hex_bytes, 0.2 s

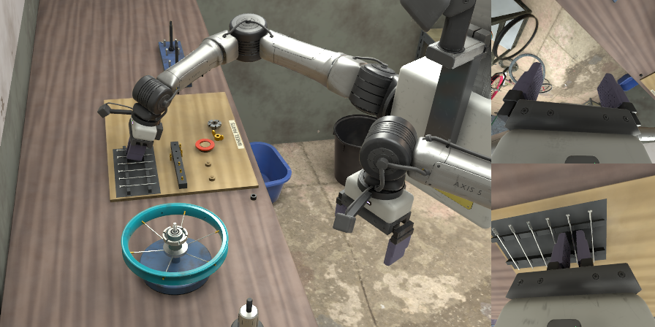R -238 947 1308, -30 95 -6, -21 0 98, 15. L 230 690 748, 0 100 0, -64 0 77, 94. Base. Camera 1830, 3 60 80, 100 -5 0

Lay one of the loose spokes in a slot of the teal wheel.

800800800800800800FFF800800800800800800000800800800
